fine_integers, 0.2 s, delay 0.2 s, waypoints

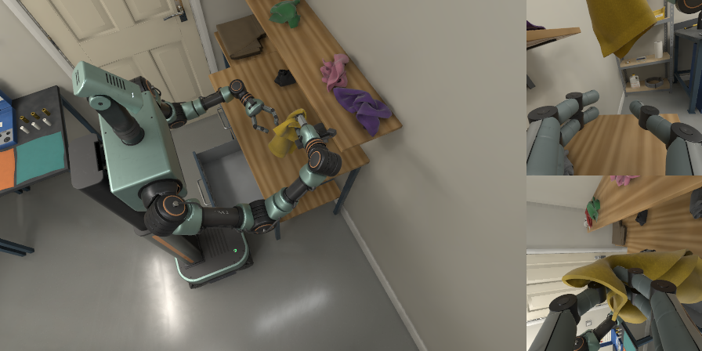R 555 -61 1311, 8 92 -38, 9 -38 -92, 0, tips 0 -7 146, 12 6 147, -12 9 147. L 519 134 1051, 30 -94 -17, -92 -24 -30, 37, tips 0 27 145, 12 -26 147, -12 -27 147. Base. Camera 277 -608 2148, 10 43 -90, 93 -35 -6
55517,-6067,131086,-19598,-302,-1376,0,0,-705,14573,1152,638,14701,-1151,945,14710,51935,13373,105100,14446,-14405,15235,3673,0,2748,14541,1151,-2620,14650,-1152,-2651,14690,0,0,0

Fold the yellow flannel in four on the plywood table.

55523,-6119,131108,-19593,-297,-1370,0,0,1515,13330,1152,-1213,13801,-1152,-842,13885,51941,13328,105104,14447,-14405,15232,3665,0,2758,14538,1151,-2660,14678,-1151,-2662,14684,3,-17,1
